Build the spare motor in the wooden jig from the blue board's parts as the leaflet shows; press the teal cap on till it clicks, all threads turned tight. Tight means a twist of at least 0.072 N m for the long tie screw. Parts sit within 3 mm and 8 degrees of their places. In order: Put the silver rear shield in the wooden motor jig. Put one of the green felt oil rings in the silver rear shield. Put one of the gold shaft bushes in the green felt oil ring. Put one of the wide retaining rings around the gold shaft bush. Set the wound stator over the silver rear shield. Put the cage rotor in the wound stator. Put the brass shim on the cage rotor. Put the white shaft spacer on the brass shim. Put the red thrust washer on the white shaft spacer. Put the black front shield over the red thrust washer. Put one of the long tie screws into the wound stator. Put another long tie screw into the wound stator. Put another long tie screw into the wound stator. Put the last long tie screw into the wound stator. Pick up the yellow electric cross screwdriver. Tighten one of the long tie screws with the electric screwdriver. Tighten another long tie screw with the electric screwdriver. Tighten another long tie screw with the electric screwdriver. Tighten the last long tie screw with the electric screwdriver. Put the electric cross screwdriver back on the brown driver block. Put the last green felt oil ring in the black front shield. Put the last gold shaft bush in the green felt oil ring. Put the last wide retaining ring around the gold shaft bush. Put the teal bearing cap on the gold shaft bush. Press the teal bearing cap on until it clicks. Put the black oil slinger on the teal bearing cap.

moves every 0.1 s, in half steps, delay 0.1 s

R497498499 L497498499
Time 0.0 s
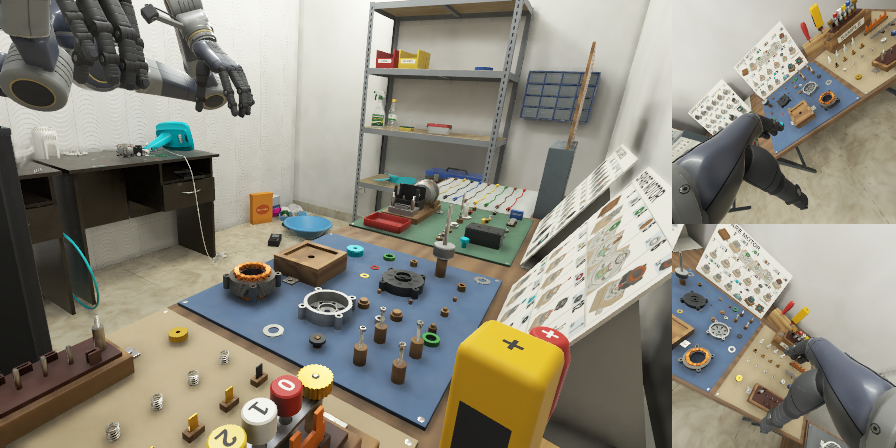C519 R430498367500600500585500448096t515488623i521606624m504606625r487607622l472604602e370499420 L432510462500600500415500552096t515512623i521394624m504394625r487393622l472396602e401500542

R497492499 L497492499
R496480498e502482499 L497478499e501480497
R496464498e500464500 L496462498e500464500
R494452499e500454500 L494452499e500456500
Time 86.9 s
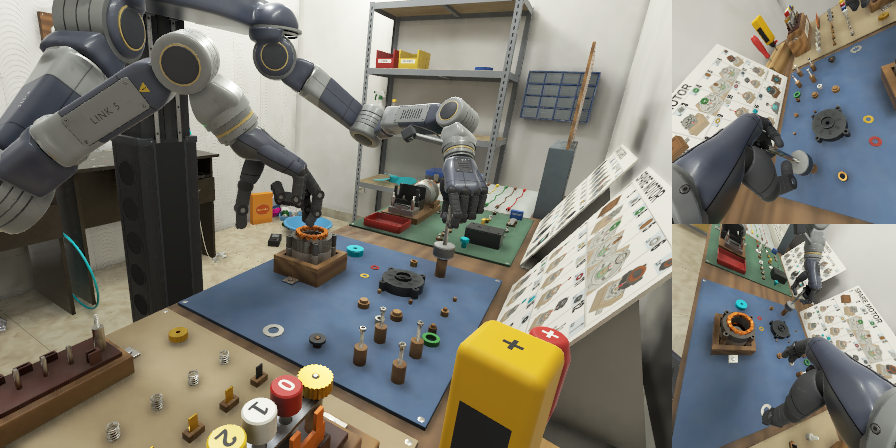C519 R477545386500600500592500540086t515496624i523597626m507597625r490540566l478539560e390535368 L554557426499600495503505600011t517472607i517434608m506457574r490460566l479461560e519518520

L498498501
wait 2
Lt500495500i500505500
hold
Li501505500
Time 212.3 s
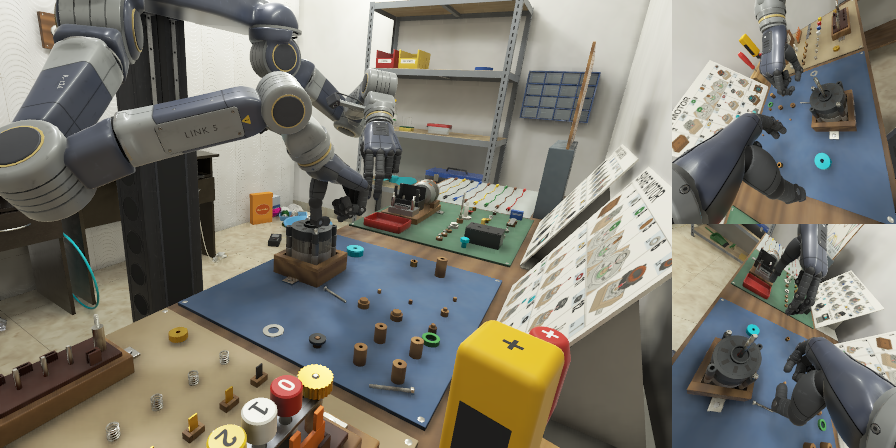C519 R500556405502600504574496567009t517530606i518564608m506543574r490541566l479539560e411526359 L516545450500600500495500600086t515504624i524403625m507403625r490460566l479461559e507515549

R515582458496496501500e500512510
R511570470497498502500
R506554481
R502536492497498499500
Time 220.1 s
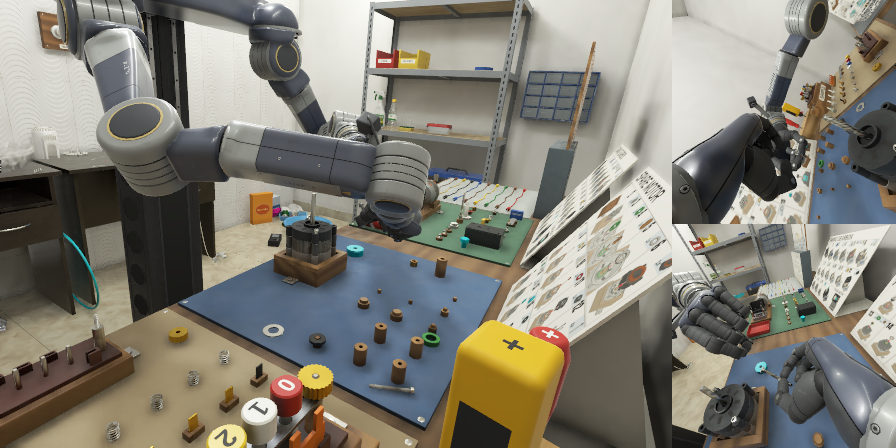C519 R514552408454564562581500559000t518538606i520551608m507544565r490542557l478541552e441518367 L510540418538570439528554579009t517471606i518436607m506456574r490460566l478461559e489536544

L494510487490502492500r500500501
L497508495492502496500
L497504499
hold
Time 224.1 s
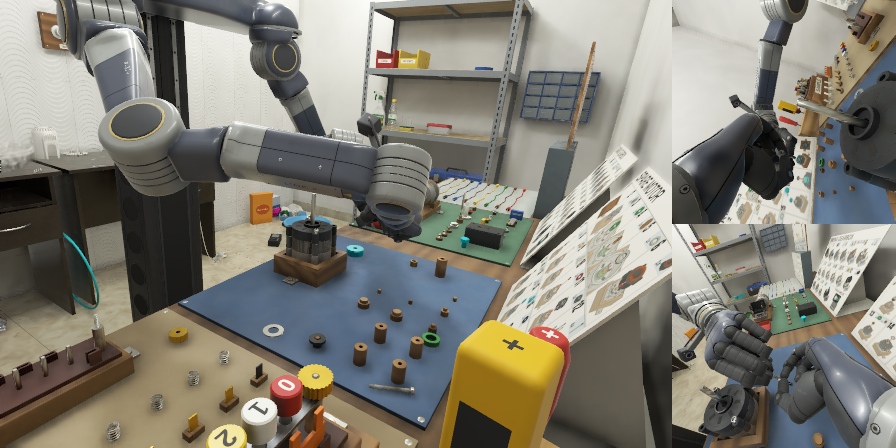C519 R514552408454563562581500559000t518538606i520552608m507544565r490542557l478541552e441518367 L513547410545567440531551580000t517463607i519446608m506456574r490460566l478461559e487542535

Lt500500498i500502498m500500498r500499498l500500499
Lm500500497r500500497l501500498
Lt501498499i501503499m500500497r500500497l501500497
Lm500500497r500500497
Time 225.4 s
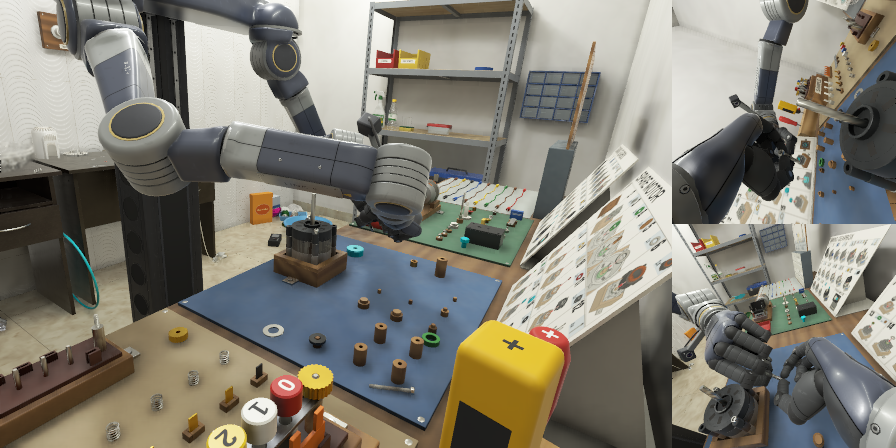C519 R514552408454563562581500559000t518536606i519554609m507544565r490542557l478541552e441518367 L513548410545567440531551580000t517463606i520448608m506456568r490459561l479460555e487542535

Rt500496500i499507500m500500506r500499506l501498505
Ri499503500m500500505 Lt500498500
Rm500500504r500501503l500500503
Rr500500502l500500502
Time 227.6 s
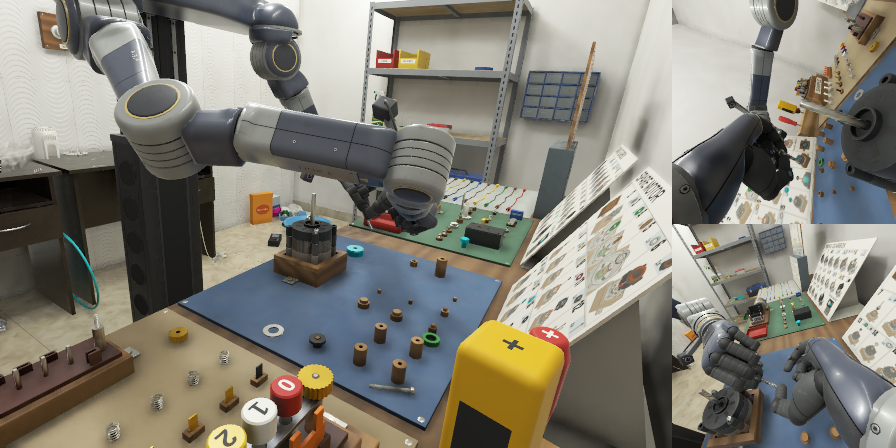C519 R518546403454563562581500559010t518529607i518565608m507544574r490541565l478539559e446513368 L513547410544568441530550581000t517463606i519448608m506456568r490459561l479460555e487542535

R486480490491504494500 L485486513515498514500
R475474481484504491500 L481488518520496518500
R462474470480504489500e448496460 L477490523522494521500
R451476461475506485500e430498456 L477494526523494523500
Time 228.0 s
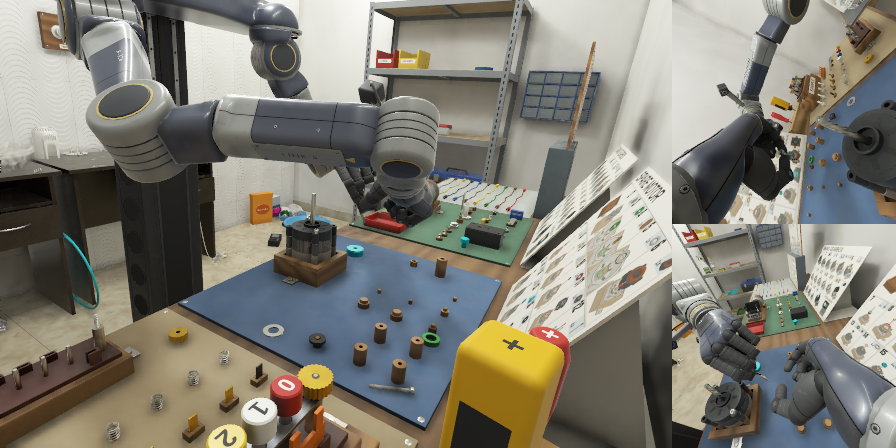C519 R515542399459571558582501557010t518529607i518565608m507544574r490541565l478539559e441513363 L510544413536580451522543587000t517463606i519448608m506456568r490459561l479460555e487543532

R442480455471508483500e421502460 L475498527525494522500
R436484454471508483500e417504465 L475502527525494522500
R435486455471508483500 L477506526523494523500
R433490459471508483500 L480508524523496523500
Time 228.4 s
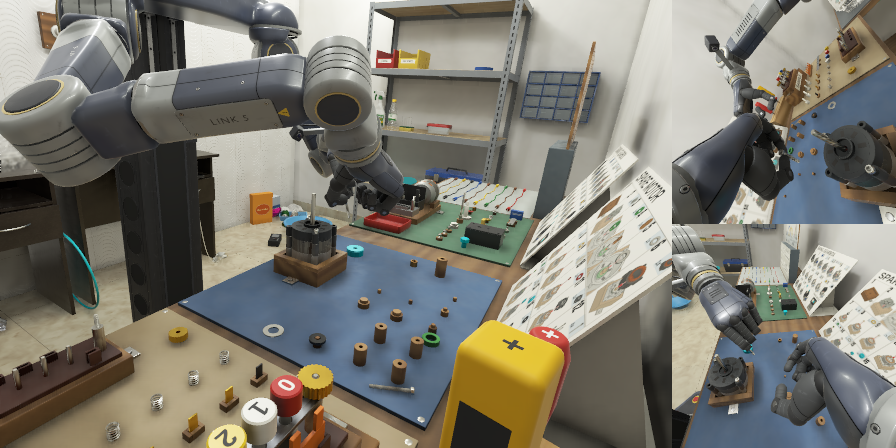C519 R503539389472586543586502552010t518529607i518565608m507544574r490541565l478539559e424513354 L504545420523592468512530595000t517463606i519448608m506456568r490459561l479460555e491542528

R432492462470508484500 L482512520522496521500
R428498467470508484500 L486514515520496518500
R426502474470508484500e409514505 L491514511515496514500
R428508494471506483500e410518514 L495512506508498509500
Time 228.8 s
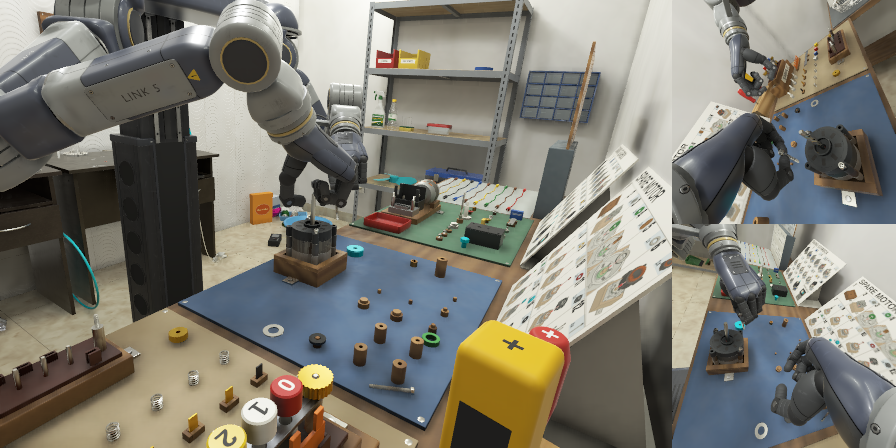C519 R488539380486596524589502545010t518529607i518565608m507544574r490541565l478539559e404516352 L500548424510598483506516599000t517463606i519448608m506456568r490459561l479460555e497540525

R435514516473506485500 L498510504506500505500
R457518532476506487500
R479518539482504491500
R493516532487502495500
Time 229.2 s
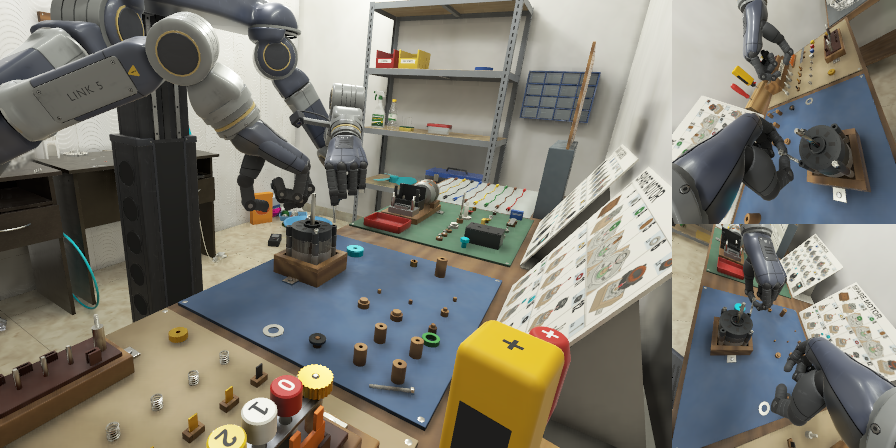C519 R477542382497600505591500540010t518529607i518565608m507544574r490541565l478539559e387522357 L500550424506599487505512599000t517463606i519448608m506456568r490459561l479460555e498539524

R498512518492502496500
R498506508 L500500500
R498500504 L498500501
hold
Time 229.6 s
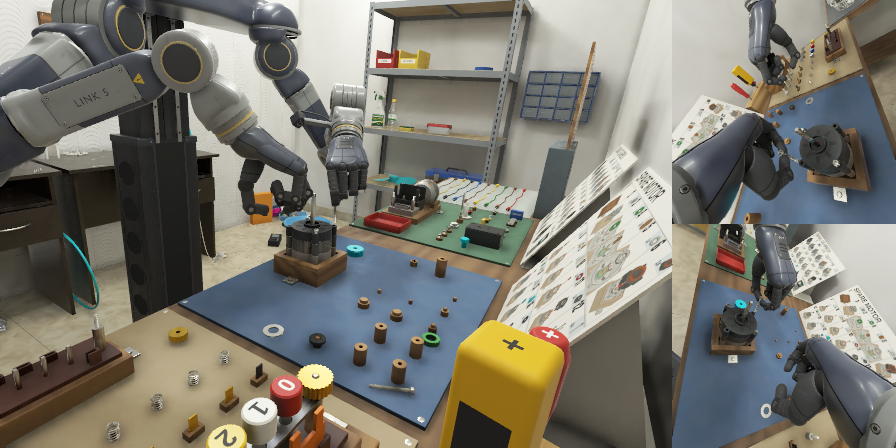C519 R477544385500600500592500539010t518529607i518565608m507544574r490541565l478539559e385524359 L500550424506599487505512599000t517463606i519448608m506456568r490459561l479460555e498539524

hold
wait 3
R498500501 L501502502502498506500
L501502502504498512500t501498499
L501502502505500514500
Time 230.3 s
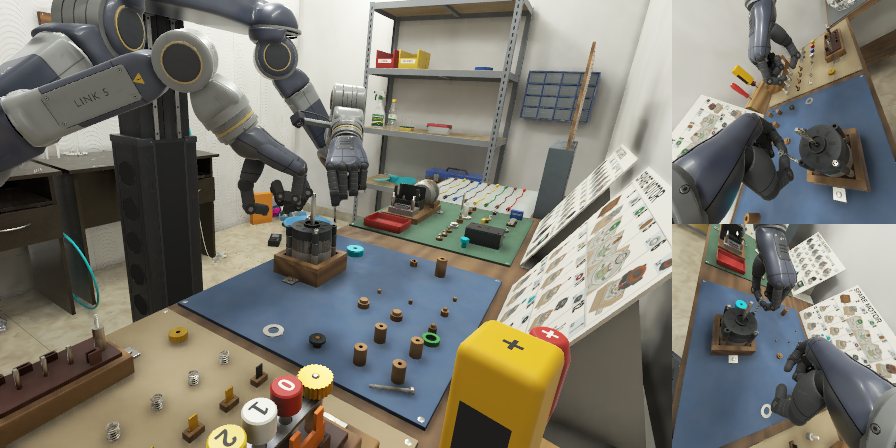C519 R477544386500600500592500539010t518529607i518565608m507544574r490541565l478539559e385524359 L500550424505599488504512599000t517463606i519448608m506456568r490459561l479460555e498539524

L501502502504500512500
L501504502503500508500
L499504503
hold
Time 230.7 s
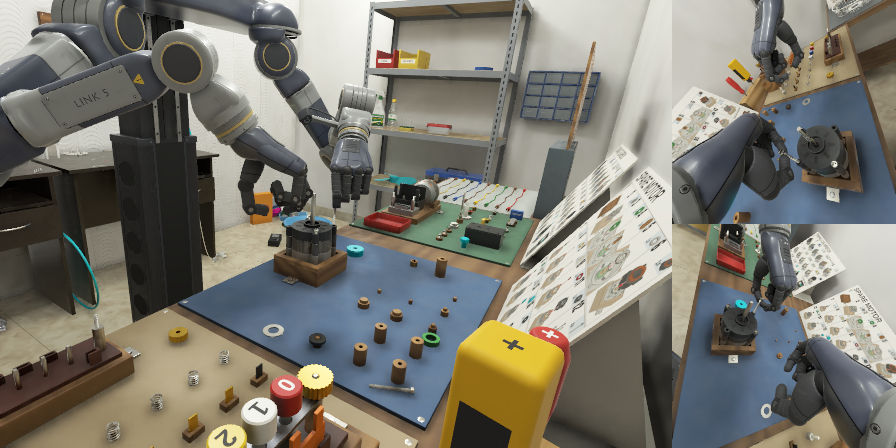C519 R477544385500600500592500539010t518529607i518565608m507544574r490541565l478539559e385524359 L500551424496600491503509600000t518463606i519448608m506456568r490459561l479460555e499538523

L498502501
L498504501
L498506501
L498506501
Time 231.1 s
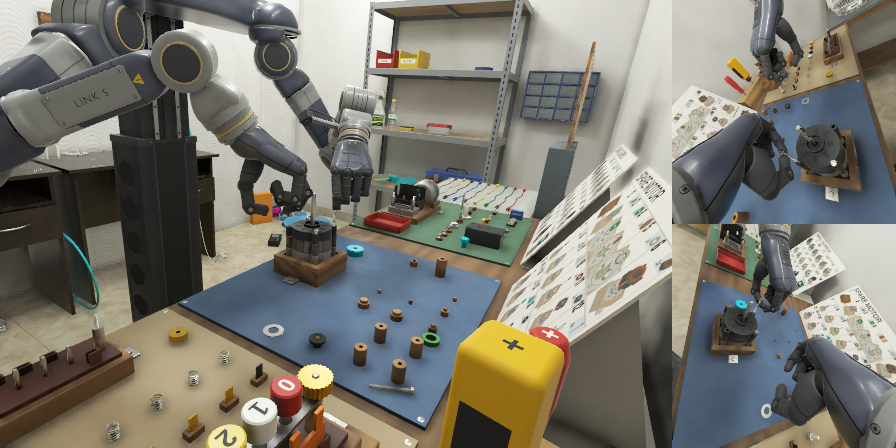C519 R477544386500600500592500539010t518529607i518565608m507544574r490541565l478539559e385525359 L500552424496600491503509600000t518463606i519448608m506456568r490459561l479460555e499539523

L499506503
hold
L498500501
hold
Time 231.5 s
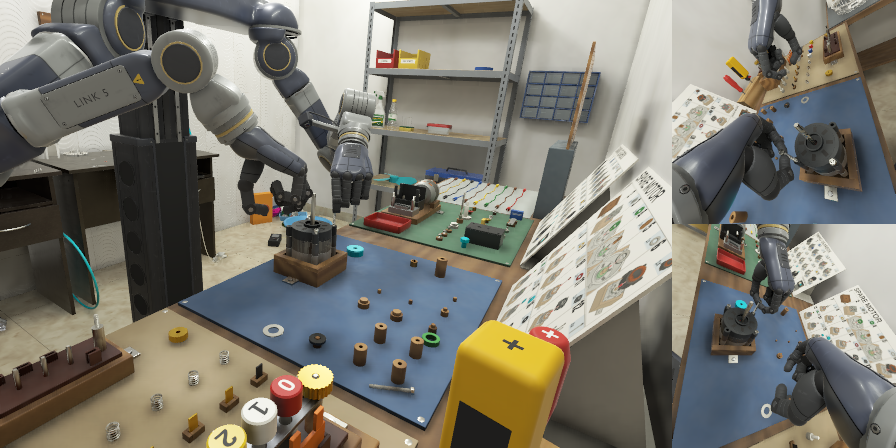C519 R477544386500600500592500539010t518529607i518565608m507544574r490541565l478539559e385525359 L500553424496600491503509600000t518463606i519448608m506456568r490459561l479460555e498539524

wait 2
L499506503
L499514503
L498518501
L498518501
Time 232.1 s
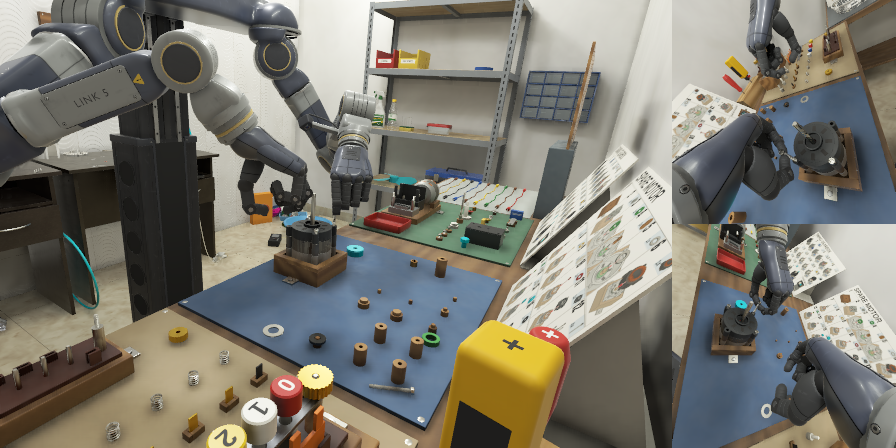C519 R477544386500600500592500539010t518529607i518565608m507544574r490541565l478539559e385524359 L500555424496600491503509600000t518463606i519448608m506456568r490459561l479460555e497540524

L498518501
L498516501
L499508503
hold
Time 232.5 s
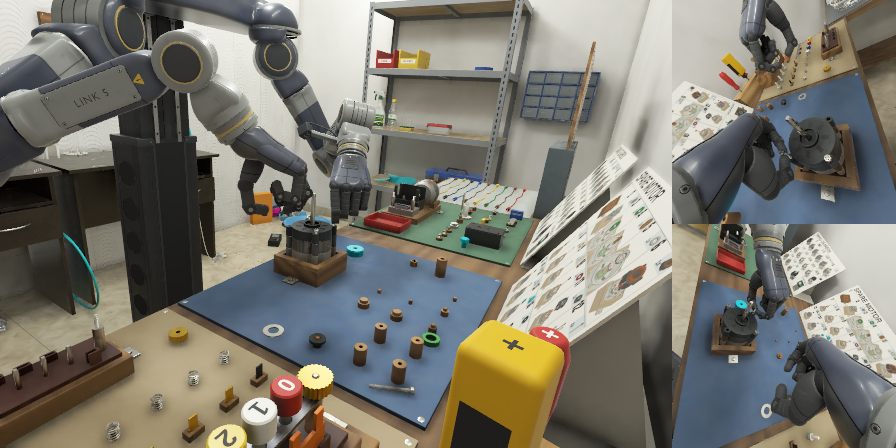C519 R477544386500600500592500539010t518529607i518565608m507544574r490541565l478539559e385524359 L500559424496600491503509600000t518463606i519448608m506456568r490459561l479460555e494542525

hold
hold
R502494499500506500500t500502499i500499499 Lt500499500i500501500
R505490494500512500500t500504498i500496498m500500499r500500499l500500499 Lt500501500i500501500
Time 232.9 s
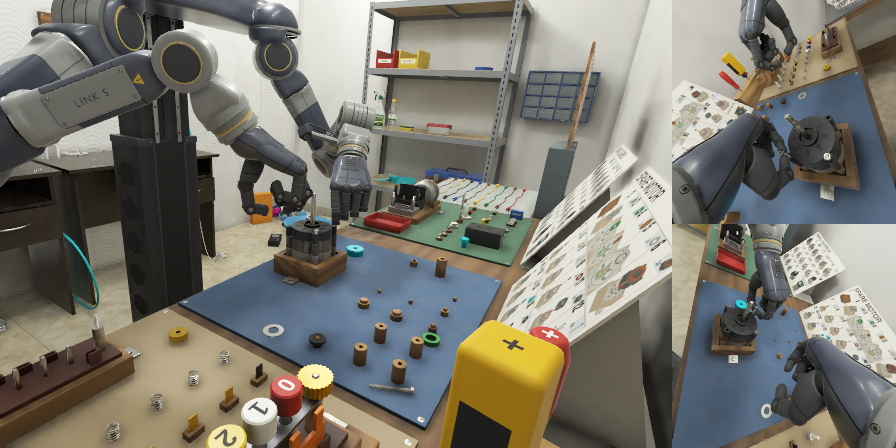C519 R477544386500600500592500539010t518529607i518565608m507544574r490541565l478539559e385524359 L500559424496600491503509600000t518463606i519448608m506456568r490459561l479460555e494542525

R513490486499518498500t500501500i500499500m499500500r500500501l501500500 Lt500502500i500499500
R520492479499524498500t500503499i500497499m500500499r500500499l501500499 Lt500503500i500497500
R523496474500530500500t500506498i501494498m500500497r500500497l501500497 Lt500504501i499495499
R526498470500536500500t500499500i500499500m500500501r500500501l500500501 Lt500507501i499490499m500500502r500500501l500500501
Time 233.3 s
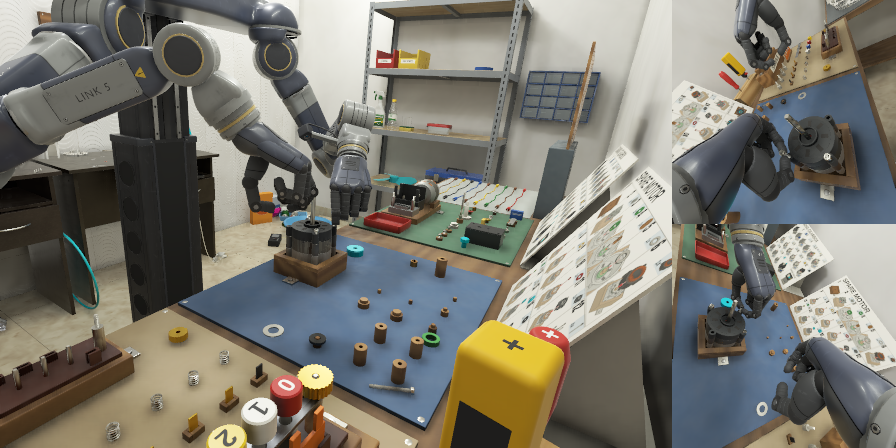C519 R480543382500600500596500527006t518532606i518563607m506544573r490541565l479539559e387524359 L500559424496600491503509600000t518465606i519447608m506456568r490459561l479460555e494542525

R530500469500536500500t500497502i500503502 Lt500504501i499491500r500500502l500501502
R530502469500536500500i499504502l500500502e523494491 L498498501t500502499m500500502l500501503
R529504468497538499500 L498486501t500500499m500500504r500500502
R527504469497538499500 L499472506r500500502l500500502
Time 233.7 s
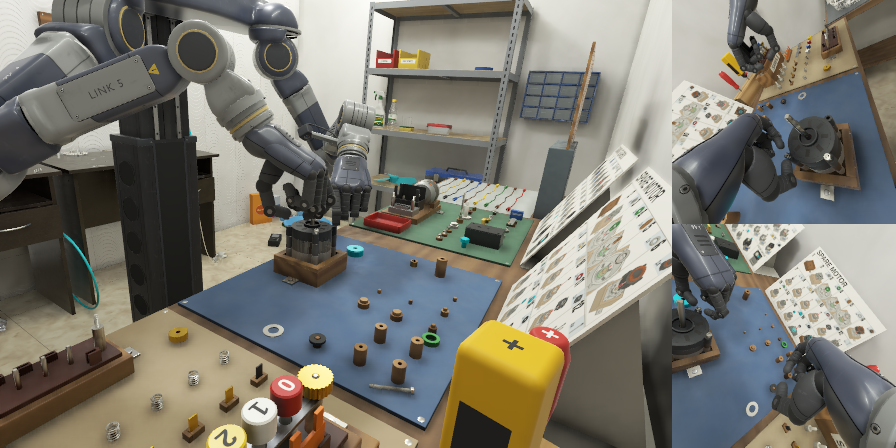C519 R486543375500600501600500500007t518532606i518563607m506544574r490541566l479539559e391524357 L500559424496600491503509600009t518470607i518436608m506456570r490459563l478461557e494542525

R527506469500536500500 L507460517502498499500m500500503r500500502
R527508469500536500500 L517454532504496499500
R527510469499538498500 L531452549506496498500r500501501l501500501e526472523
R528510471499538498500 L540458565506494498500e520472535
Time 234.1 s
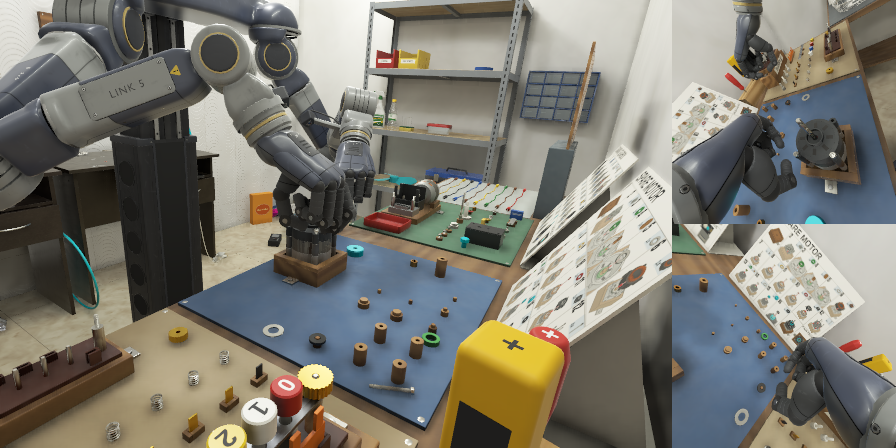C519 R493545368500600501596501473007t518531607i518563608m506544574r490541566l479539559e397524357 L502551428497600493501508600009t518470606i518436608m506456574r490459565l478461559e498539525

R528510471498536501500 L543466570508494497500e510478539
R527512469498536501500 L542476568508496497500e501484536
R527516469499536498500 L537486560506496498500e494488533
R526518470499536498500 L529496548504496499500
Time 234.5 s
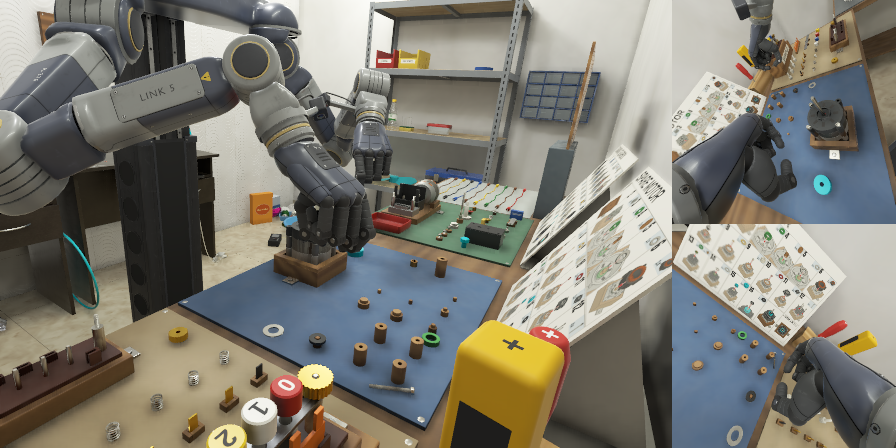C519 R499547361499600500585501447007t518531607i518563608m506544574r490541566l479539559e405524357 L512544442499600497497503600009t518470606i518436608m506456574r490460566l479461560e500534533

R525518473500538500500 L519504531504496499500
R525520473500538500500 L509508516
R522524472497536499500e538496505 L503506508
R522526472497536499500e538494505 L499502503
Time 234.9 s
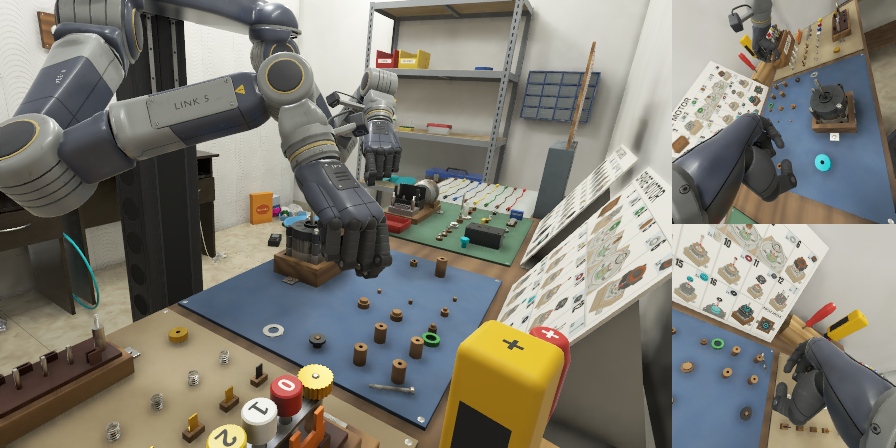C519 R505552354500600501566501425007t518531607i518563608m506544574r490541566l479539559e413525359 L516544449500600500495500600009t518470606i518436608m506456574r490460566l479461560e498534538

R522526475500536500500
R520528476500536500500
R517532479499538498500
R516536481499538498500
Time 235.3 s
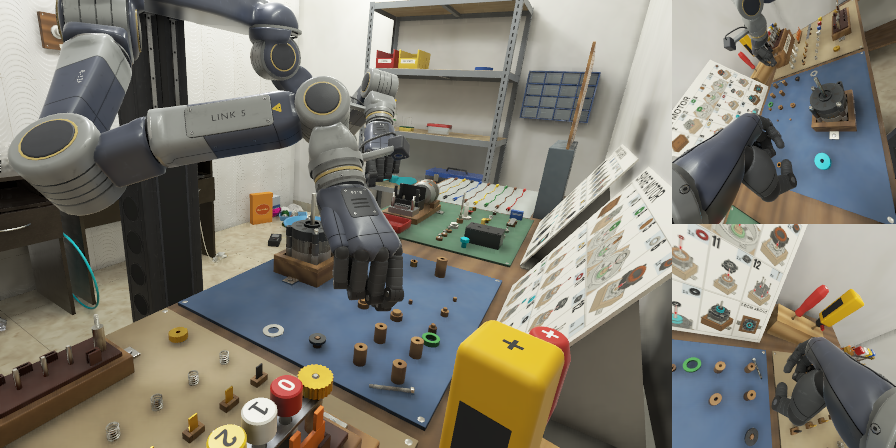C519 R510558349500600500544501410007t518531607i518563608m506544574r490541566l479539559e422524361 L517545450500600500495500600009t518470606i518436608m506456574r490460566l479461560e497534538

R514538485500536500500
R511538488500536500500
R508538490497536499500
R505538494498534501500
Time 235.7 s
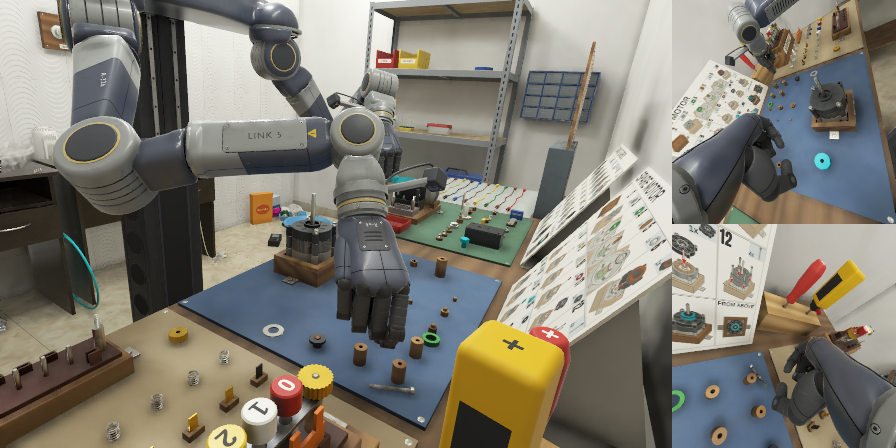C519 R514567345500600501517501401007t518531607i518563608m506544574r490541566l479539559e430524365 L517545450500600500495500600009t518470606i518436608m506456574r490460566l479461560e497534538

R504532495500528500500e532494514
R501526497499522498500e524494510
R499518498499516498500
R498512501500510500500
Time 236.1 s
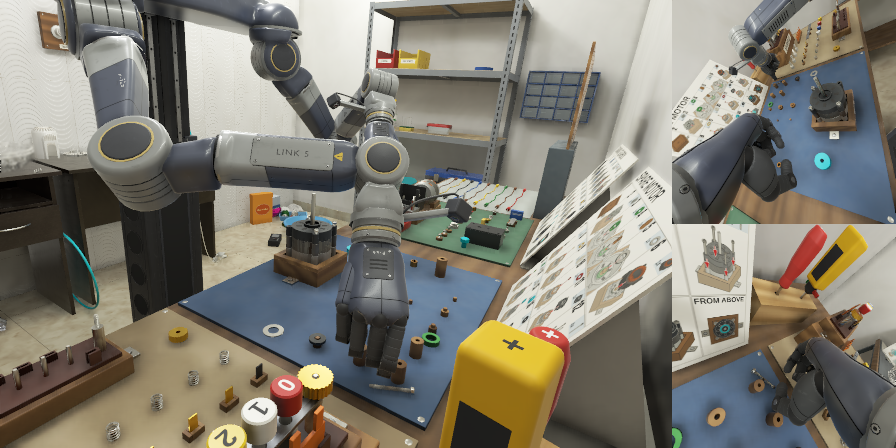C519 R515574343500600500495500400007t518531607i518563608m506544574r490541566l479539559e437524369 L517545450500600500495500600009t518470606i518436608m506456574r490460566l479461560e497534538

hold
R498500501500502500500
hold
hold
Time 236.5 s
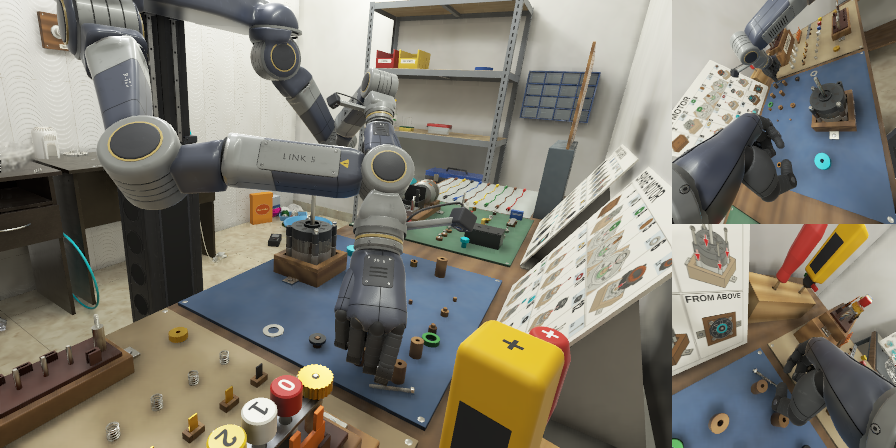C519 R515576343500600500490500401007t518531607i518563608m506544574r490541566l479539559e438524370 L517545450500600500495500600009t518470606i518436608m506456574r490460566l479461560e497534538

hold
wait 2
R497508499
R497518499
R498526501
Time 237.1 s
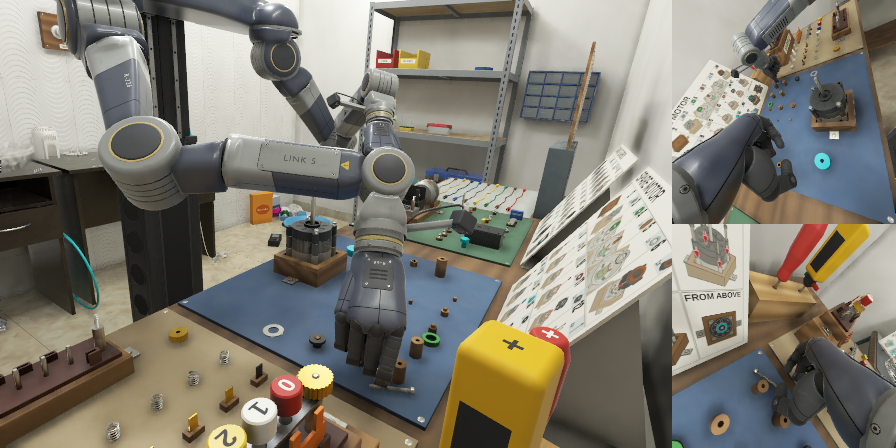C519 R515577343500600500490500401007t518531607i518563608m506544574r490541566l479539559e438524370 L517545450500600500495500600009t518470606i518436608m506456574r490460566l479461560e497534538

R498530501
R497526499
R497518499
hold
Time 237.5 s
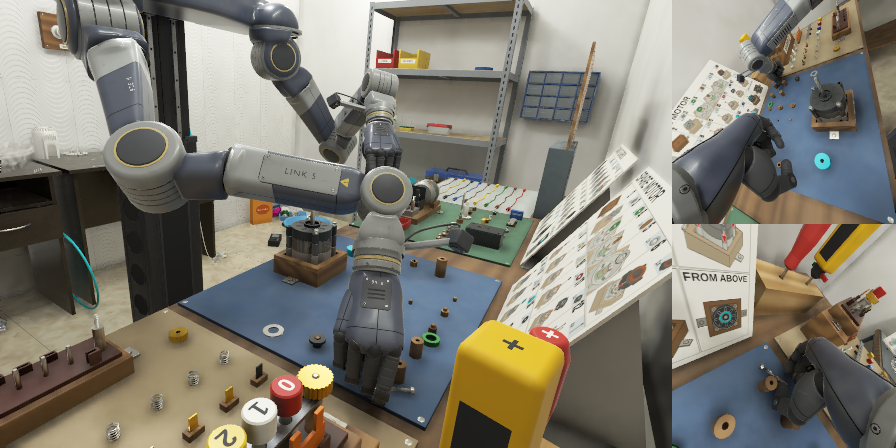C519 R515583343500600500490500401007t518531607i518563608m506544574r490541566l479539559e439526371 L517545450500600500495500600009t518470606i518436608m506456574r490460566l479461560e497534538

hold
R498498501
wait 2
Rt500505500i501495500
hold
Ri501495500
